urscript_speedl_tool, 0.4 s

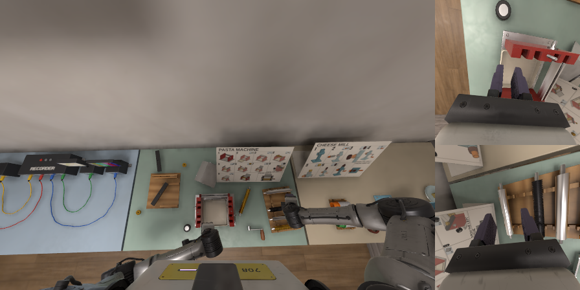R 402 860 3, 36 85 37, 10 36 -93, 48. L -62 837 -135, -23 97 10, -1 -10 99, 18. Base. Head 0 69. Camera 1876, 0 93 36, 100 0 0

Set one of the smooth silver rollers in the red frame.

speedl(in_tool([0.011, 0.000, 0.018, 0.00, 0.03, -0.01]), a=5) # right
rq_move(160) # right
speedl(in_tool([0.249, 0.010, -0.049, -0.23, -0.02, 0.00]), a=5) # left
rq_move(205) # left
set_base([0.000, 0.000, 0.000])
set_head([0.00, 0.00])
